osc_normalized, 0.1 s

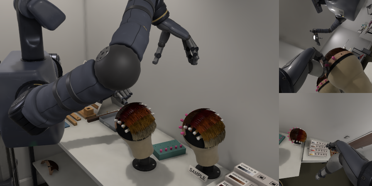R 486 -148 619, 0 0 -100, 100 0 0, 96, tips 15 -12 123, 21 106 124, 4 106 125, -13 107 122, -28 104 102. L 421 286 281, 39 -83 -40, 24 51 -82, 1, tips 12 -35 124, 18 -57 125, 7 -45 63, -10 -43 56, -22 -42 51. Base. Camera 190 -1001 849, 20 91 -36, 98 -21 3

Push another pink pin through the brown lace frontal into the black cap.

[0.000, 0.000, 0.000, 0.000, 0.000, 0.000, -1.00, 0.000, 0.000, 0.000, 0.000, 0.000, 0.000, 0.000, 0.000, 0.000, 0.000, 0.000, 0.000, 0.000, 0.000, 0.000, -0.001, 0.030, 0.017, 0.005, 0.001, 0.006, 0.92, 0.000, 0.000, 0.000, 0.000, 0.000, 0.000, 0.000, 0.000, 0.000, 0.000, 0.000, 0.000, 0.000, 0.000, 0.000, 0.000, 0.000, 0.000]
